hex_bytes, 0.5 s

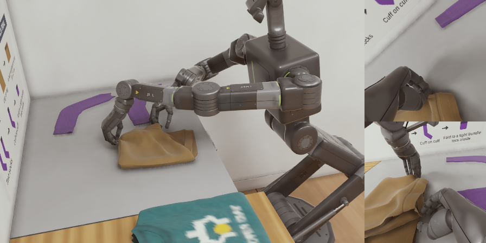R -127 914 1555, 2 72 -69, -100 2 0, 20, tips 14 29 125, 21 62 124, 4 66 126, -13 62 122, -28 64 110. L -295 915 1468, 20 98 5, 95 -20 22, 0, tips 15 -52 119, 22 -54 125, 4 -55 126, -13 -49 122, -27 -51 109. Base. Camera 1746, -3 50 87, 100 5 0

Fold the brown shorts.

7C780576680B86A805A948027877FC7FF87F8057FF87A7FC8008847FE80187F801800800800800800800FFF800800800800800800800800800800800800800800800800800800
